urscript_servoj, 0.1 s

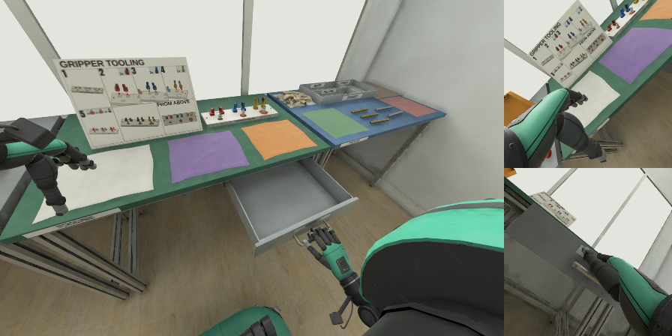R joints 22 73 -107 97 -88 -96 156, 263 -372 668, 80 0 -59, 59 2 80, 0, tips 64 96 79, 23 79 105, 5 84 111, -13 78 105, -32 69 91. L joints 50 41 -25 124 45 -99 32, 499 172 971, 0 0 -100, -98 20 0, 96, tips 15 12 123, 21 -105 124, 4 -106 125, -12 -107 121, -27 -101 104. Torso joints 209. Base. Head -26 35. Camera 151 -38 1261, 63 -36 -69, -43 -90 7
servoj([0.3893, 1.2728, -1.8703, 1.6908, -1.5335, -1.6685, 2.7194]) # right
rq_move(255) # right
set_thumb([0.064, 0.096, 0.079]) # right
set_index([0.023, 0.079, 0.105]) # right
set_middle([0.005, 0.084, 0.111]) # right
set_ring([-0.013, 0.078, 0.105]) # right
set_little([-0.032, 0.069, 0.091]) # right
servoj([0.8738, 0.7201, -0.4383, 2.1641, 0.7923, -1.7334, 0.5661]) # left
rq_move(0) # left
set_thumb([0.015, 0.012, 0.123]) # left
set_index([0.021, -0.105, 0.124]) # left
set_middle([0.004, -0.106, 0.125]) # left
set_ring([-0.012, -0.107, 0.121]) # left
set_little([-0.027, -0.101, 0.104]) # left
set_torso([0.209])
set_base([0.000, 0.000, 0.0000])
set_head([-0.4517, 0.6192])

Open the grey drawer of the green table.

servoj([0.3927, 1.3130, -1.8697, 1.7424, -1.5475, -1.6603, 2.7092]) # right
set_index([0.023, 0.076, 0.104]) # right
set_middle([0.005, 0.085, 0.111]) # right
set_ring([-0.013, 0.072, 0.103]) # right
set_little([-0.032, 0.071, 0.092]) # right
servoj([0.8743, 0.7203, -0.4379, 2.1653, 0.7928, -1.7343, 0.5667]) # left
set_ring([-0.012, -0.107, 0.122]) # left
set_little([-0.028, -0.104, 0.102]) # left
set_base([0.000, 0.000, 0.0001])
